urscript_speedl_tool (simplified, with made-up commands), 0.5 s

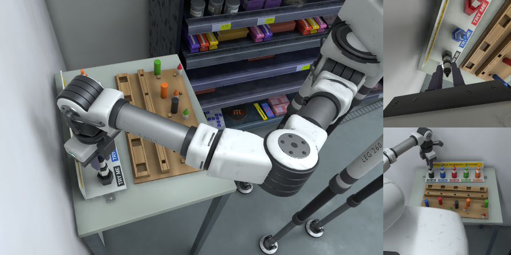R -143 661 346, 1 100 0, 55 0 84, 22. Base. Camera 776, 9 82 56, 99 -11 0

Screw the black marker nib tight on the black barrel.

speedl(in_tool([-0.001, -0.001, 0.000, 0.01, 0.00, 1.13]), a=5)
rq_move(237)
set_base([0.000, 0.000, 0.000])
